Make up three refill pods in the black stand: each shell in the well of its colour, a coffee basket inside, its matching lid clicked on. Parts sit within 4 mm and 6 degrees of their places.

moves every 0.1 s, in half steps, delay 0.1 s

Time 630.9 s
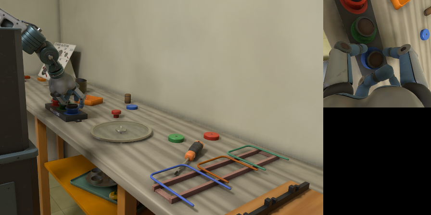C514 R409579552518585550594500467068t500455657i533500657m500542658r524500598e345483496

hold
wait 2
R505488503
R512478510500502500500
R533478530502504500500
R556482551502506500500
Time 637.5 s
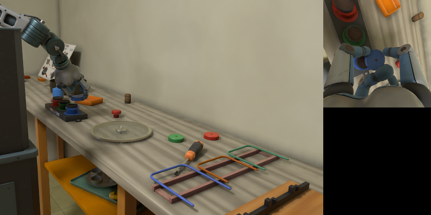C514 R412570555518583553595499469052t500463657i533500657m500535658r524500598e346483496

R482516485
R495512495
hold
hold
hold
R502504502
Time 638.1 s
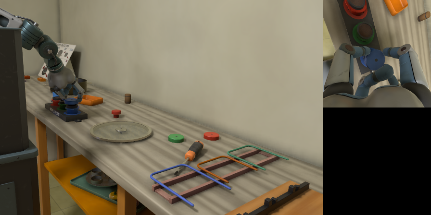C514 R409573552517583553595500470052t500463657i533500657m500535658r524500598e342483495

R505508503
R503512503
R500516502
R500516500
R500514498
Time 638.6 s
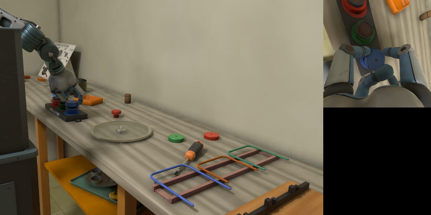C514 R409575552517583553595500470052t500463657i533500657m500535658r524500598e344483496

R500510500
R500504500
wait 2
Rt500493500m500510500
Rt500489500
Rt500487500m500510500
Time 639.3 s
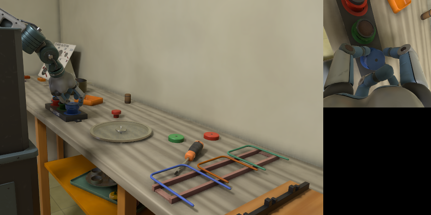C514 R409577552517583553595500470053t500463657i533500657m500535658r524500598e345483496

Rt500497500m500504500
Rt500503500m500500499
Rt500505500m500498500
hold
hold
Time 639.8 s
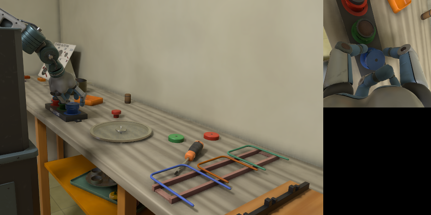C514 R409578552517583553595500470069t500456657i533500657m500544657r524500598e345483496

hold
R502488500
R509476496500502500500
R535474480500510500500
R564482465500518500500
R589490456500524500500
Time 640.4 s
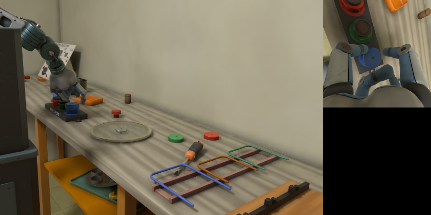C514 R411574551518583553595500468067t500456657i533500657m500543658r524500598e344483496

R596496452500526500500
R598500450500526500500
R599500447500526500500
R599500449500526500500
R599500449500526500500
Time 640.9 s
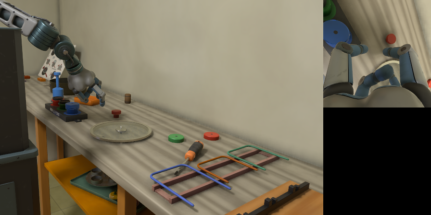C514 R438573538530583547584500446067t500456657i533500657m500543658r524500598e358483498

R599500449500526498500
R599500449500526498500
R599500449500526498500
R598498450500526500500
R598498450500528500500
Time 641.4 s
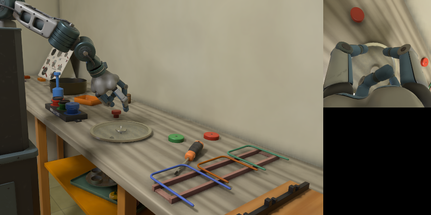C514 R465573524540584538569500428067t500456657i533500657m500543658r524500598e376486497

R599500449500528498500
R599500449500526498500e567524489
R599498449500526498500e567528489
R598498450500526498500
R599500449500526498500
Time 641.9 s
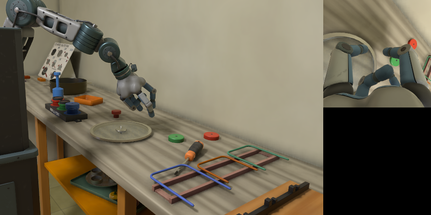C514 R491573510547584527550500413067t500456657i533500657m500543658r524500598e395491495

R600504451500526498500
R593510455500526498500
R566534467500520498500
R539556481500512498500
R515552493500506498500
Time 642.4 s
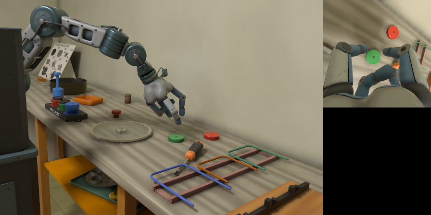C514 R516576498552584516529500404067t500456657i533500657m500543658r524500598e414499492

R503536497
R498518500
hold
hold
hold
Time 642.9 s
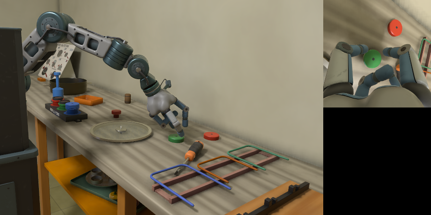C514 R518584497553584514527500404067t500456657i533500657m500543658r524500598e417502492

R498506500
R498514502
R498522502
R498524500
R498520500
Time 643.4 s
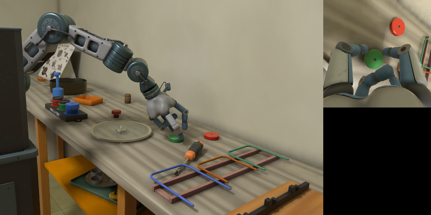C514 R517588497553584514527500404067t500456657i533500657m500543658r524500598e418503492

R500512500
hold
hold
R500500500
hold
Rt500507500m500492500
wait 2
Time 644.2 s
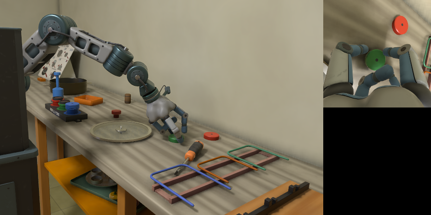C514 R517590497553584514527500404064t500458657i533500657m500541658r524500598e419504492

hold
Rm500497499
Rt500502500m500495499
Rm500494499
Rt500503500m500493498
Rt500504500m500493498
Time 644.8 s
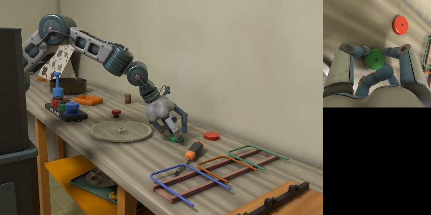C514 R517590497553584514527500404054t500462658i533500657m500535658r524500598e419504492

Rt500505500
hold
hold
hold
R500488500
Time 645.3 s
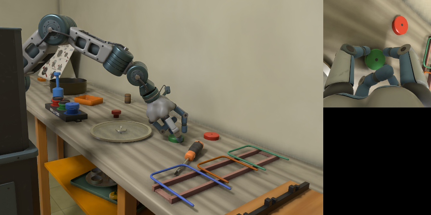C514 R517590497553584514527500404053t500463659i533500657m500535658r524500598e418504492

R498470500500498500500
R491442506500496500500
R480422511500492500500
R460416523500486500500
R438428536500480500500
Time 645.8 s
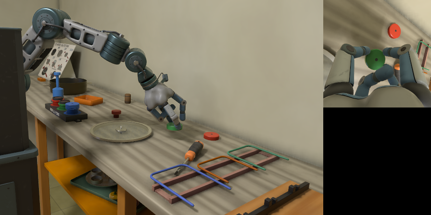C514 R514577499553583517531500405052t500463659i533500657m500534658r524500598e414499492

R418452547500476500500
R407474553500472502500
R404490556500472502500
R404498556500472502500
R402502556500472502500
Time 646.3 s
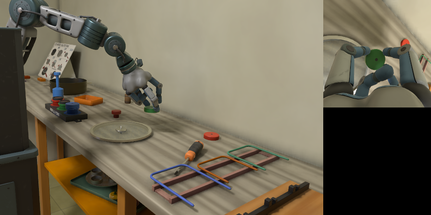C514 R492567512548583528552499414052t500463659i533500657m500534658r524500598e395490495

R402502556500472502500
R402502556500472502500
R404500556500470502500
R404500556500470502500
R404500556500472500500
